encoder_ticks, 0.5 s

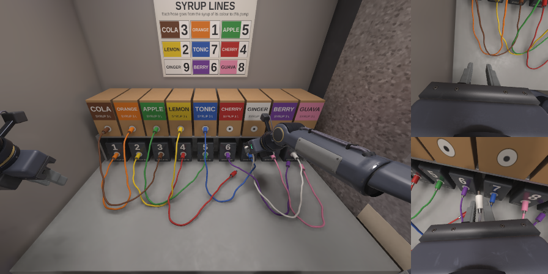R joints 2 15 13 88 -17 38 -9, 596 -187 131, 66 24 -71, 34 -94 0, 16. L joints -29 -21 -23 87 -28 86 -4, 342 387 217, 43 0 -90, 0 -100 0, 30. Torso joints 338. Base. Head 0 31. Camera 61 1 515, 86 0 -52, 0 -100 0
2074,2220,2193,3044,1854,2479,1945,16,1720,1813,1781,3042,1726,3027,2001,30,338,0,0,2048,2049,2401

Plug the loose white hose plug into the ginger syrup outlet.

1936,2236,2104,2920,1669,2602,2249,9,1720,1813,1781,3043,1726,3026,2001,30,338,0,0,2048,2048,2402
